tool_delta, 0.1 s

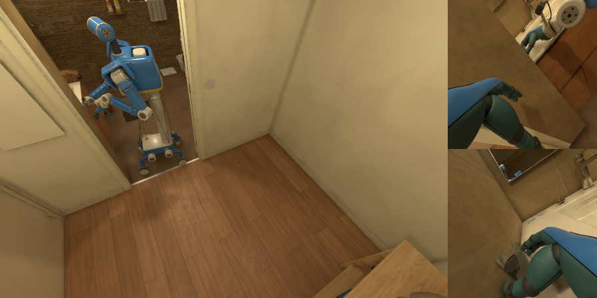R -1339 1152 1277, 13 28 -95, -99 0 -14, 63, tips 15 8 124, 21 85 126, 4 86 125. L -1040 1132 1268, 0 100 0, 95 0 33, 96, tips 15 12 123, 21 -106 124, 4 -106 125. Base. Camera 2065, 3 77 63, 100 -4 0

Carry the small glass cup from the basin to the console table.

R500500501500500500495t500505500i500497499m500495500 L500500500500500500500
